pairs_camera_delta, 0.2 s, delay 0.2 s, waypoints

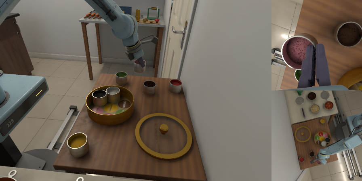R 29 -122 747, 37 63 69, 43 54 -72, 3. Base. Camera 450, 4 -81 -59

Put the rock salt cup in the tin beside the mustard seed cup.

position x=-47 y=+26 z=-64 rotation rx=+0.1 ry=-0.5 rz=-0.2 grip=-3 | base forward=+0 left=+0 turn_left=+0.0
